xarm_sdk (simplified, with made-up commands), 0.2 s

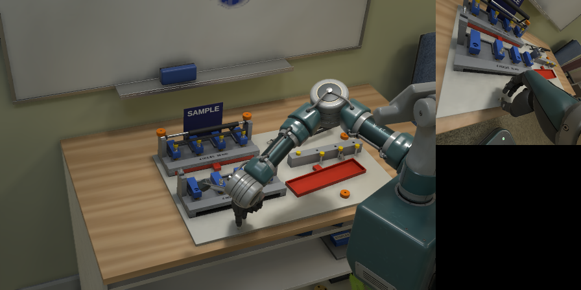R 474 46 53, 0 0 -100, 56 -83 0, 17, tips 15 31 125, 24 63 126, 6 63 126, -10 41 66, -21 39 59. Camera -320 953 1197, 56 -57 -60, -69 -72 4
arm.set_servo_cartesian([473.7, 45.8, 52.6, -179.9, 0.1, 34.1])
arm.set_gripper_position(147)
arm.move_thumb(15.1, 31.1, 124.6)
arm.move_index(24.4, 62.9, 126.0)
arm.move_middle(6.5, 62.6, 125.7)
arm.move_ring(-10.2, 40.6, 65.9)
arm.move_little(-21.2, 39.1, 59.5)

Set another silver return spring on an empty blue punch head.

arm.set_servo_cartesian([474.5, 44.9, 40.2, -180.4, 0.0, 34.1])
arm.set_gripper_position(152)
arm.move_thumb(15.1, 30.9, 124.6)
arm.move_index(24.4, 63.0, 126.0)
arm.move_middle(6.5, 63.4, 125.8)
arm.move_ring(-10.2, 40.6, 66.1)
arm.move_little(-21.6, 39.1, 59.6)
